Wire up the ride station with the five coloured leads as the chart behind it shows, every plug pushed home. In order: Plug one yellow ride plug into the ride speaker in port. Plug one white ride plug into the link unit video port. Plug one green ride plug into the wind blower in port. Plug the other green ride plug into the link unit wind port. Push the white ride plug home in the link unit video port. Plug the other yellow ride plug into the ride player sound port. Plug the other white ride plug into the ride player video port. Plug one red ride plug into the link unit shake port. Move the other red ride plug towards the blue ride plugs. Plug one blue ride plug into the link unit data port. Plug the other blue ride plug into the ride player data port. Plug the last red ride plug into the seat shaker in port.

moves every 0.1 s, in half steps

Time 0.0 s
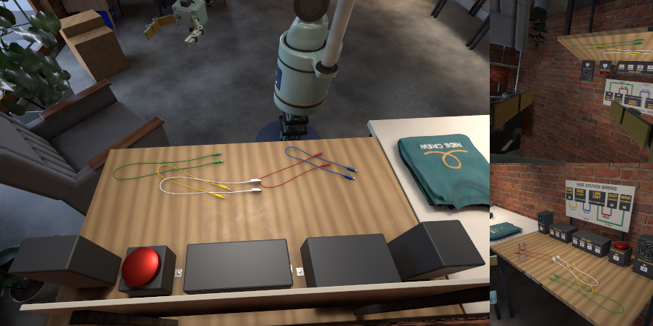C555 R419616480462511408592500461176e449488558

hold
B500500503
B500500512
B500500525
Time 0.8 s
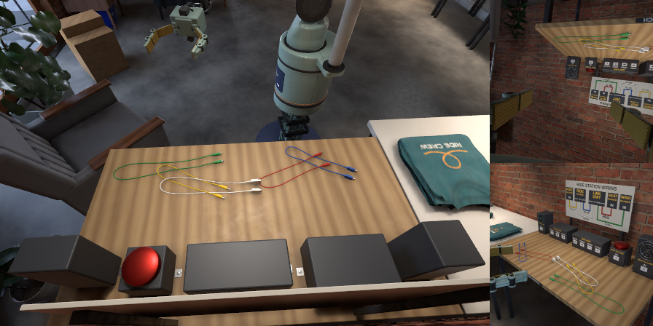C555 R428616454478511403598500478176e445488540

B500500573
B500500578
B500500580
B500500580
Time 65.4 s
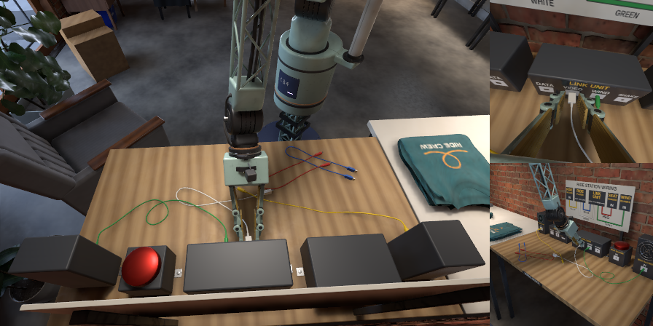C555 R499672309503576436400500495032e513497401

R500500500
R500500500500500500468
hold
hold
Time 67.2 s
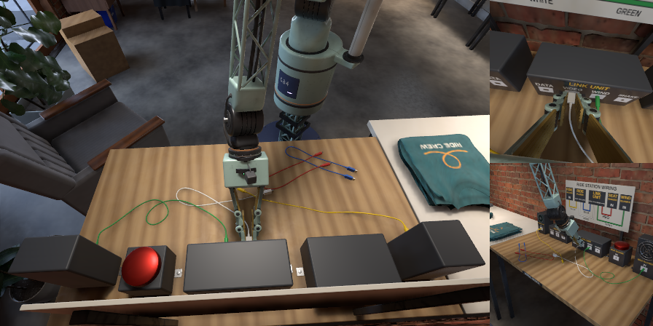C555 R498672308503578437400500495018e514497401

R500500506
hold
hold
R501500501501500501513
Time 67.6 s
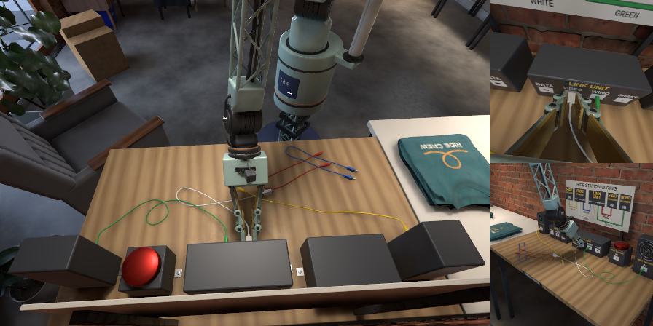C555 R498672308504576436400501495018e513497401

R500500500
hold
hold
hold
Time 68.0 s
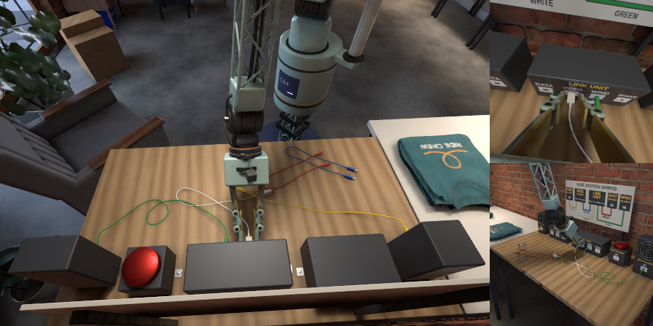C555 R498672308503576435400500495032e514497401

R501500499
hold
hold
hold
R500490506
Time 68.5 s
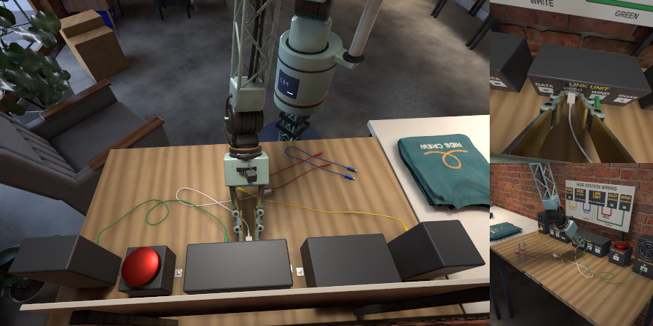C555 R498672308503576435400500495032e514497401

R500480511500504500490
R498468521500514500500
R499466525501526499500
R499474525501534499500
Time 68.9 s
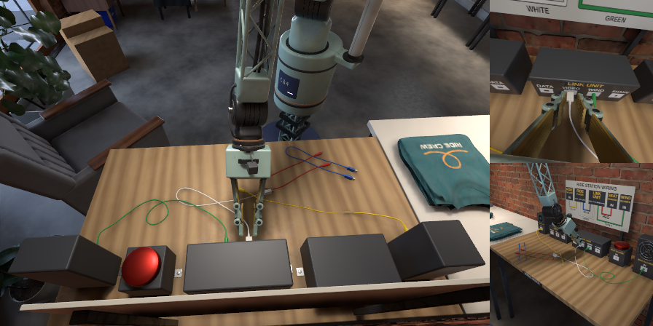C555 R498667312497576435400501505022e517492404

R500482523501538501500
R498490521501538501500
R498488521501540501500
R498488521503540503500
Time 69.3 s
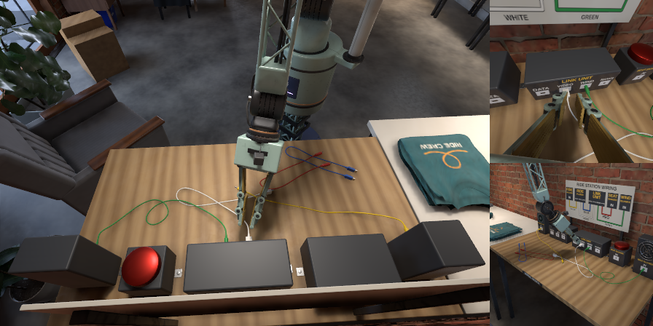C555 R498663317481576438405502531022e527487405

R501492521503540503500
R500492523503542503500
R498496524501542501500
R499500525501542501500
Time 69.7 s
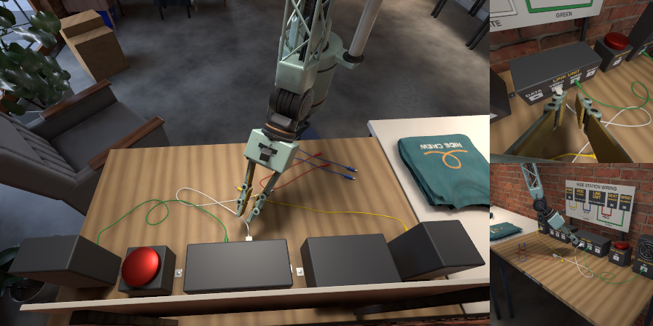C555 R497662321465577447417501556022e537485403

R499502525501544501500
R499508525503546503500
R499510528503548503500
R501514533503548503500
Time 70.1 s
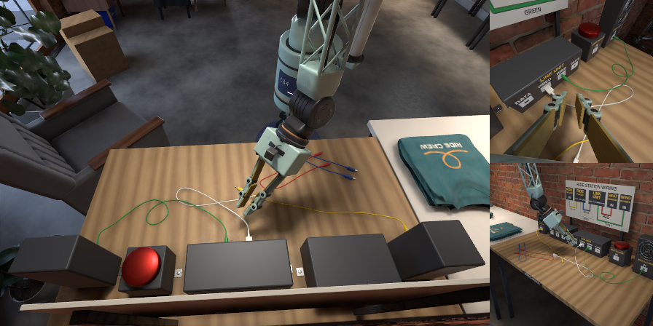C555 R497663327450577460439501579022e547486400

R499514534501550501500
R499516534503552500500
R499514534503554500500
R501514538503558503500
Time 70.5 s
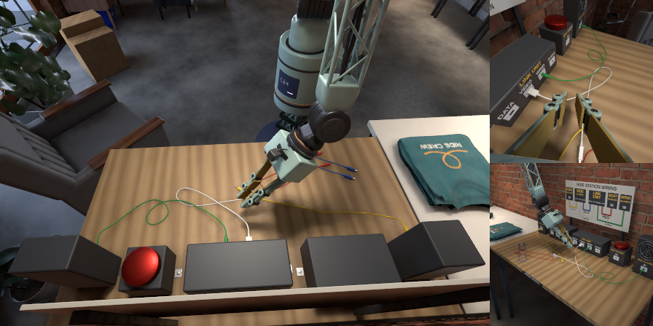C555 R497665334440577481471501596022e553491395

R501518541503560503500
R501522541503562500500
R501522541501562499500
R501526541503562500500
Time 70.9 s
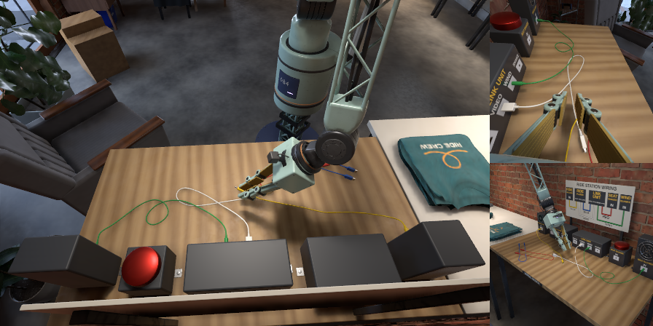C555 R497669343438578508514501599022e555498389

R501524538503560500500
R502522534503552500500
R501516524500538500500
R501510516500524500500
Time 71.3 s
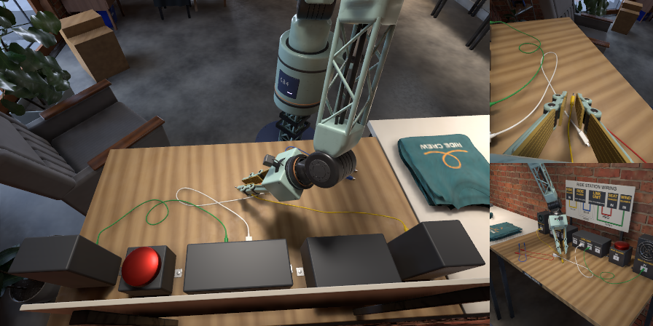C555 R497673350445578531549500587022e551506384

R498504507
hold
hold
R497512503
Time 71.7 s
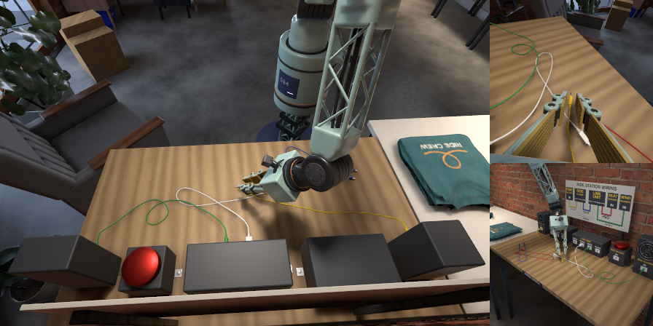C555 R497674350446578533553500585022e550507383

R494524506500498500500
R490538507500496500500
R490542507
R494534503
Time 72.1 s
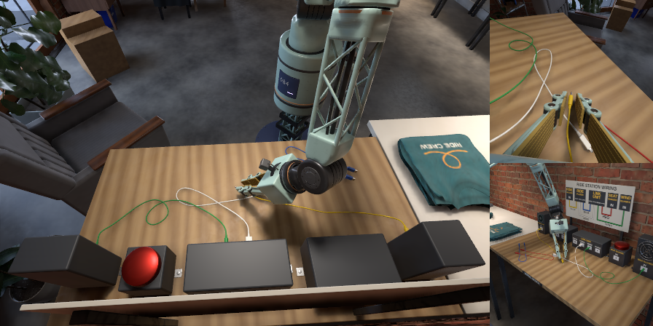C555 R495680352446577533552500586022e549512381

R499522501
R500508500
hold
hold
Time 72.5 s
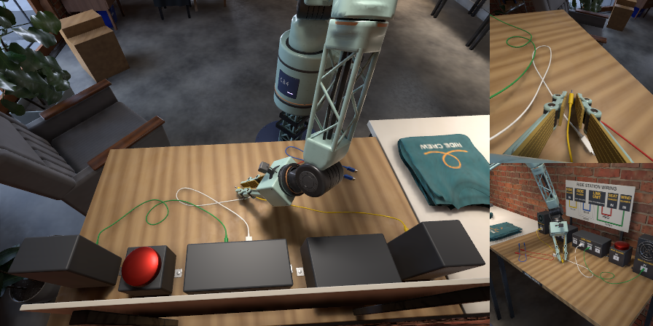C555 R495684352446577533551500586022e549514379

R501500499500500500478
hold
R500500500
hold
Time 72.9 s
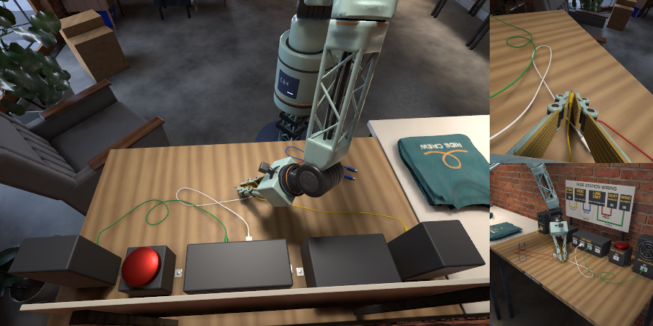C555 R495684352446577533551500586010e549514379

hold
hold
R501490499500498500500
R506478497500496500500
R519460493500486500500
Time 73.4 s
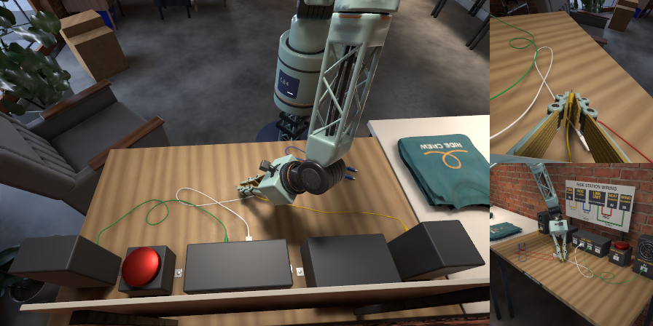C555 R496680352445578531549500587010e549512380

R531448489501476501500
R547442483500462503500
R557444479500450503500
R566454476503446503500
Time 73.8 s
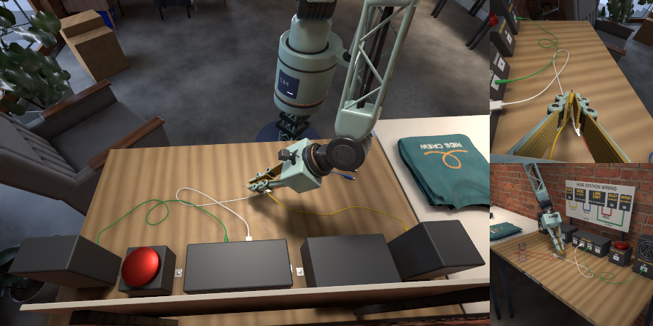C555 R506669348437577513520501598010e560499387

R571464473503446503500
R578480469501446501500
R585490471500444500500
R590496469499444501500
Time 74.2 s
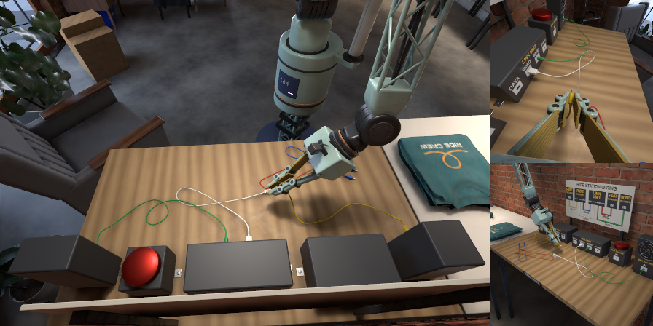C555 R523665342435575487480500598010e574491394

R588496471499444501500
R588496471500444500500
R588496471500444500500
R590496469499442499500
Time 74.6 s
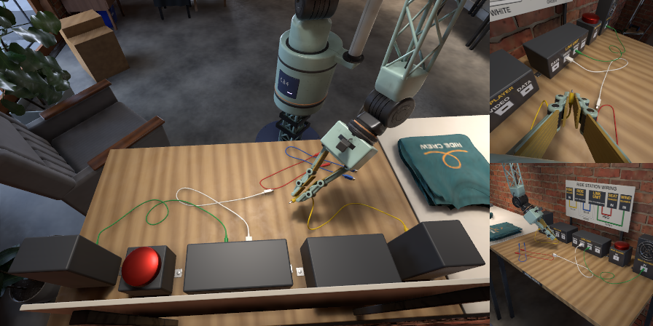C555 R542664336444574462443499582010e584488398

R588496468499442499500
R587498469499442499500
R590498469499442499500
R588496468497442497500
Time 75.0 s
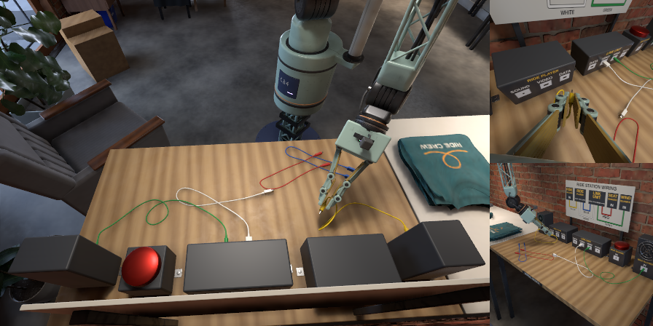C555 R562663330463573442415498552010e589486400

R586496468497442497500
R581502466497442497500
R574514468499444496500
R556532469499450496500
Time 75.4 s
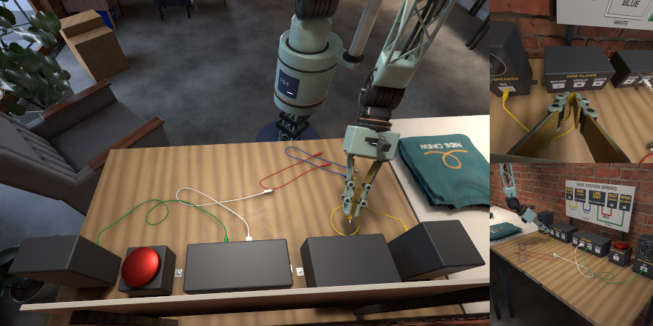C555 R579665324487572432401498516010e587486399

R537544470497456494500
R520542475497468494500
R507530485499478496500
R500514492
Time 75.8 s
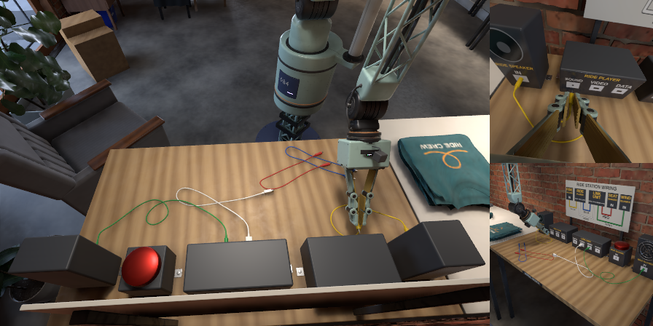C555 R583673320503572431400499496010e581494392

R496506496499496499500
hold
hold
R499500499
hold
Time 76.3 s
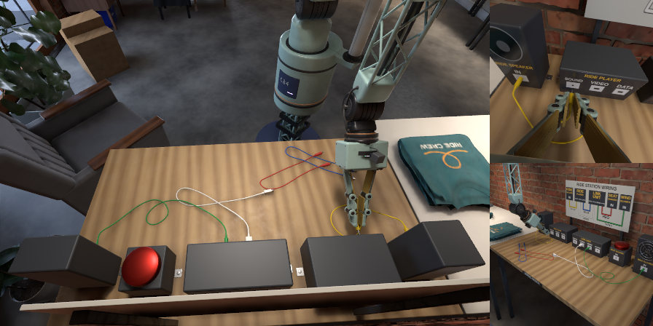C555 R583673319504572430400500495010e579495391

hold
R499498499
hold
hold
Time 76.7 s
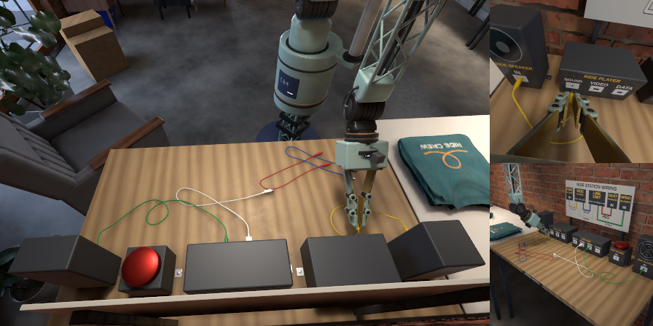C555 R583673319504572430400500495010e579495391

hold
R500502492
R502502484
R502502476
R502500473
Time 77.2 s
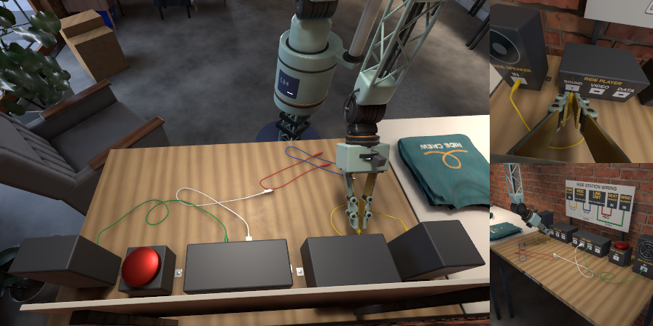C555 R583673316503572430400500495010e579495391

R502500473
R502500473500500500500
R502498473
R501498475
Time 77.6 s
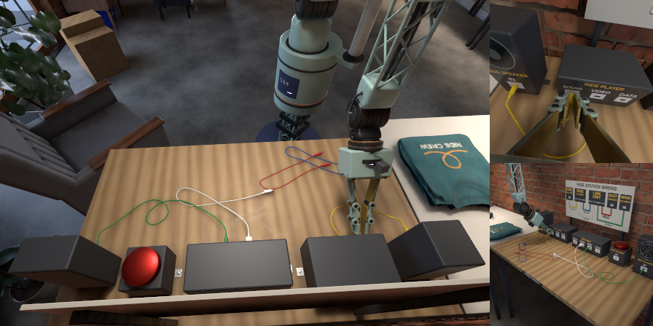C555 R583673312503573432400500495010e579495391

R500498477
hold
hold
R500498492
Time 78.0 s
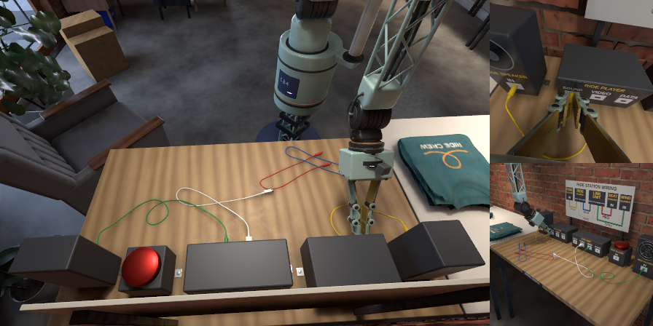C555 R583673312503574432400500495010e579495391

R500498503
hold
R500498503
hold
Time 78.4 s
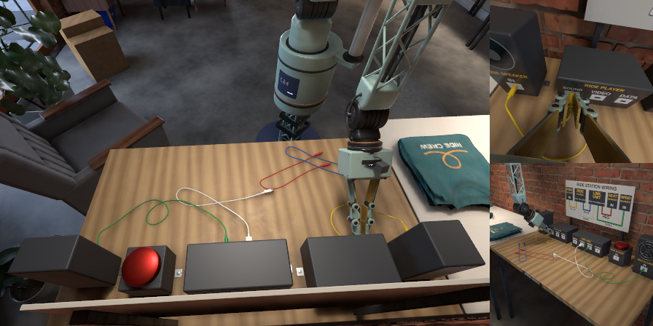C555 R583673312503572431400500495010e579496390

hold
R500498500500500500513
R500498500500500500500
hold
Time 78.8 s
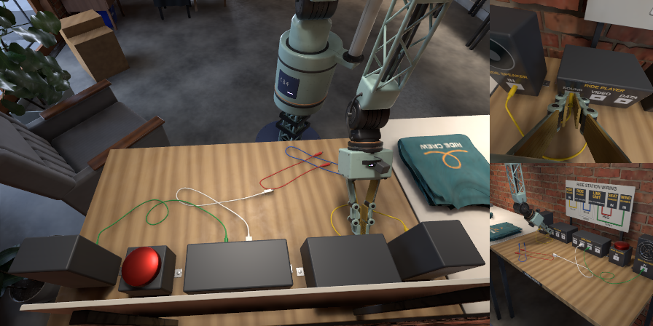C555 R583673312503572431400500495014e579496390

hold
R500500500
hold
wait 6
R501492504
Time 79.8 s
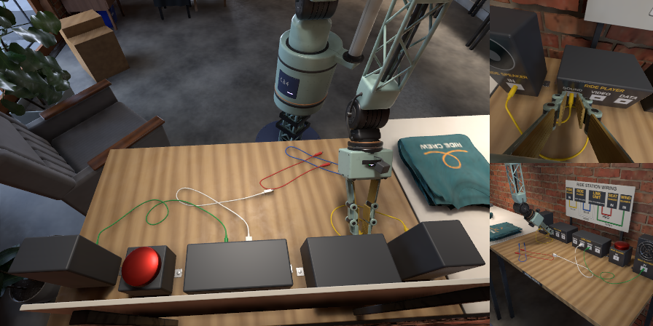C555 R583673312503572431400500495023e579496390

R498480510500498500500
R488464522497488500500
R478456532496478498500
R467458535494466497500
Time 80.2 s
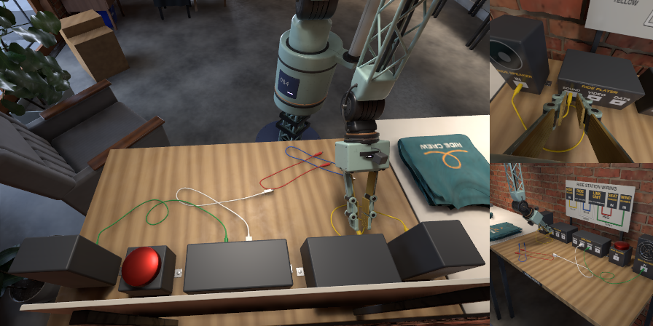C555 R581667316508571430401499488023e573490395

R458466534494460497500
R448480533493456496500
R446490533492456494500
R441502528493456493500
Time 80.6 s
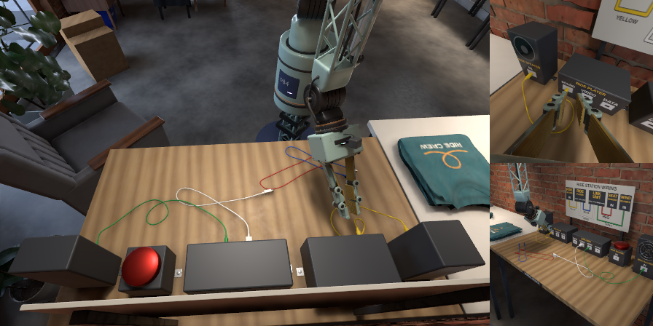C555 R572661323529567432408499460023e550488398

R440506527494458494500
R436506528494458494500
R436508528493458493500
R433510528495456491500
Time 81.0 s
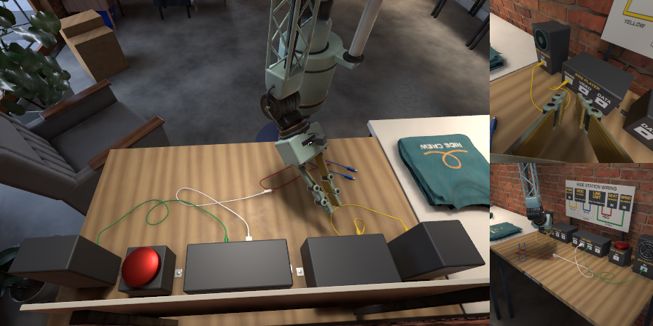C555 R559663328549563440423499436023e525493400

R434508530495456491500
R433510528496456493500
R431510530496456493500
R430510531497456491500
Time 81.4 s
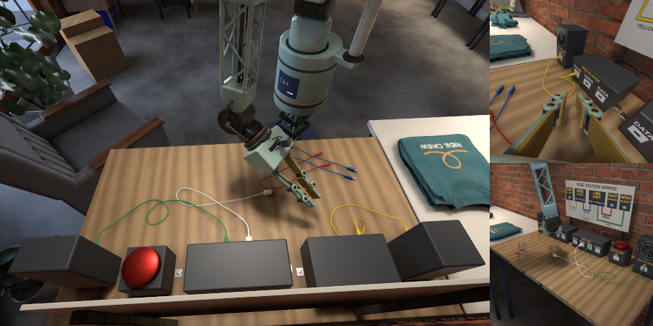C555 R545664334569558457447499415023e504502402

R423510532496452490500
R417514535496448490500
R413518536497444489500
R414520538500444489500
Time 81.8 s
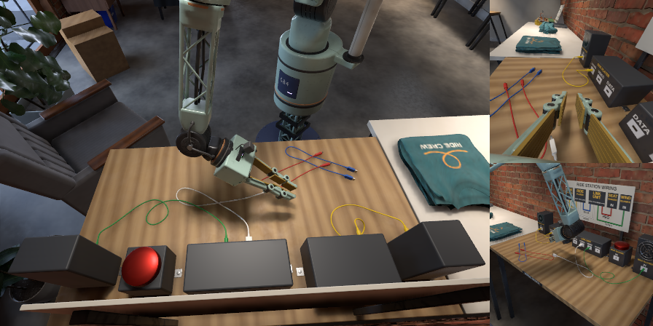C555 R528666342583552483481499402023e488517400

R416530536500446489500
R423536535500450489500
R440534527500460492500
R461524518500472494500
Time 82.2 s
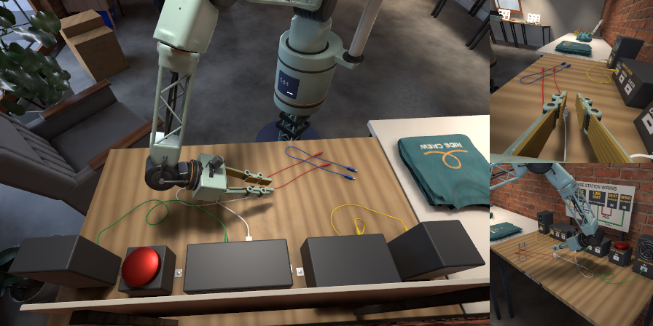C555 R511673349587547514516500401023e479539395

R481512510500484497500
hold
hold
hold
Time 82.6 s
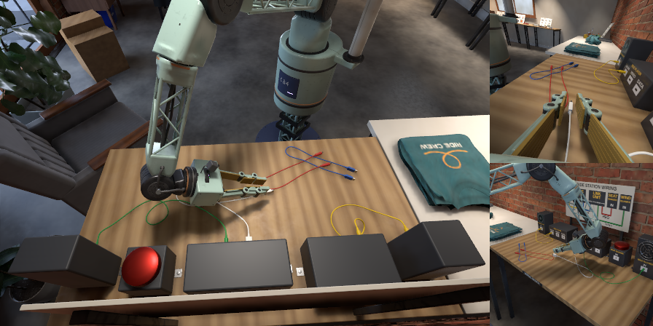C555 R509674350587546521523500403023e479544393

hold
hold
R504510499500500500497
R509522497
R510538499
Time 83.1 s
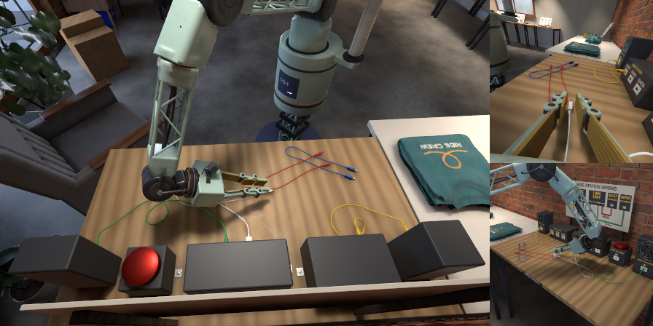C555 R510677350587546521523500403020e479545392

R507542499
R504536499
R501524499
hold
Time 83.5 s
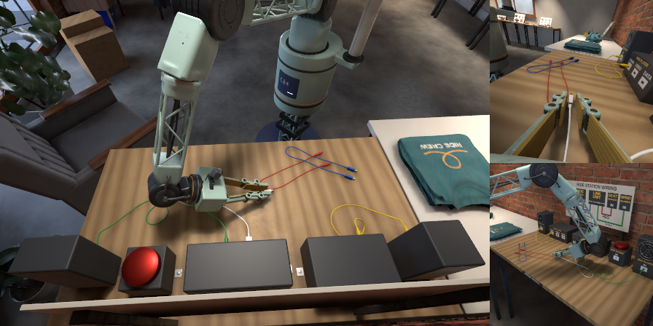C555 R511684350587545521523500403020e478552390

hold
R500498500499500501479
R500500500
hold
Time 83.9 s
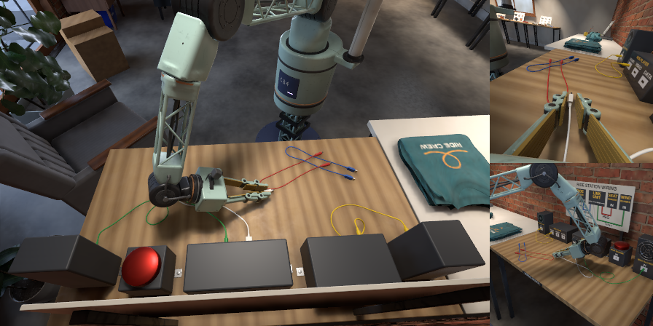C555 R511684350587546520523500403020e478551390

hold
hold
hold
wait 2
R501490499
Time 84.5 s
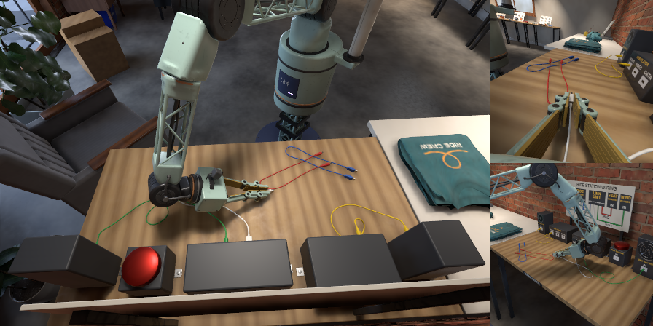C555 R511684350587546520523500403009e478551390

R504478496503502500500
R511468492510510502500
R519462488518520505500
R527464485527530505500
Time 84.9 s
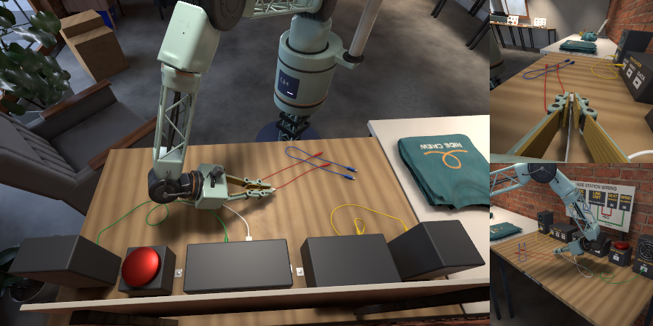C555 R513678348587546517516507402009e480545391

R530468479532538505500
R534472478537544501500
R534472478538544499500
R534476478538544497500
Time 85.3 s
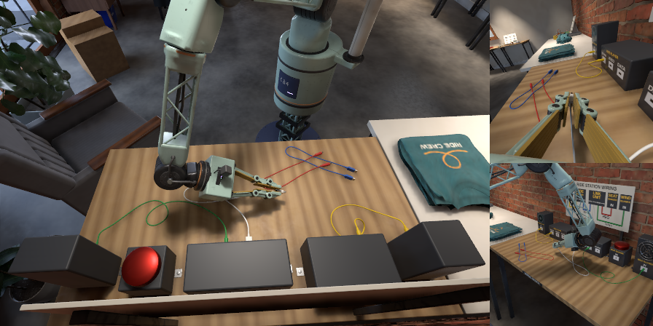C555 R520672344589545503487532406009e482535394

R536480477538544494500
R539486474536544491500
R542492474533544488500
R543496475533546485500
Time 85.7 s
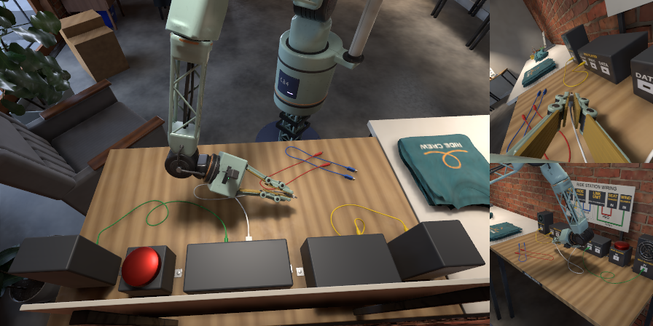C555 R529669338590542487463557427009e484529396

R543496475533546482500
R543496475533546479500
R543496475532544478500
R543496475527544477500
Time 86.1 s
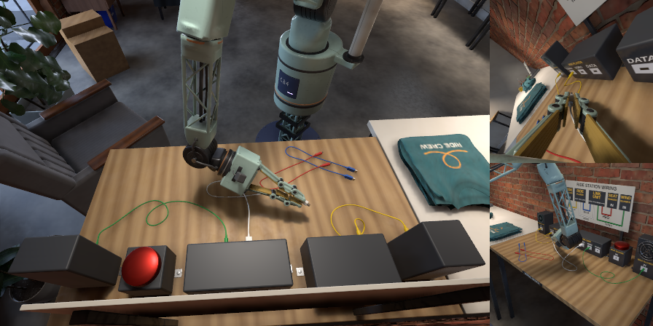C555 R538668333587535467453577458009e487527395

R544494474525544474500
R544496474523546472500
R544496474522546471500
R544496474519546468500
